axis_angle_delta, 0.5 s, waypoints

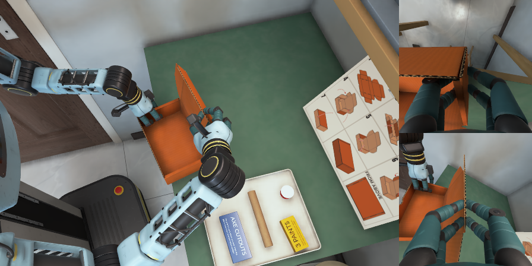R 549 -82 248, 24 82 -53, 90 2 44, 0, tips 19 -7 129, 19 6 130, -19 5 131, -19 -7 131. L 430 110 31, 27 -8 -96, 2 100 -8, 3, tips 19 8 130, 19 -11 131, -19 -10 130, -19 9 130. Base. Camera 411 -405 901, 14 41 -90, 92 -40 -4

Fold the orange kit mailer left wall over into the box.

right position: -0.1 -0.1 0.0; rotation: -0.04 1.00 0.02 2.7; thumb: 0.0 -0.2 0.0; index: 0.0 0.2 0.0; middle: 0.0 0.2 0.0; ring: 0.0 -0.2 0.0
left position: 0.0 0.0 0.0; rotation: 0.35 -0.25 -0.90 0.2; gripper: 0.0; thumb: 0.0 -2.0 -1.0; index: 0.0 3.5 -2.5; middle: 0.0 3.4 -2.5; ring: 0.0 -3.3 -2.2
base: 0.0 0.0 0.0
